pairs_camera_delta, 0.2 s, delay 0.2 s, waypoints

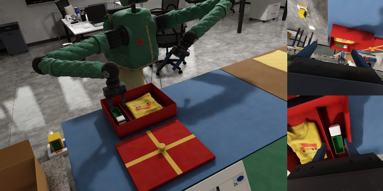R -138 54 1140, 11 84 53, -89 32 -32, 59. L 162 -194 1351, -60 79 12, 43 44 -79, 110. Camera 761, -10 -84 -53

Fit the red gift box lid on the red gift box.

R: position x=+9 y=-3 z=-16 rotation rx=+0.2 ry=-0.1 rz=+0.1 | L: position x=+0 y=+0 z=+0 rotation rx=+0.0 ry=+0.0 rz=+0.1
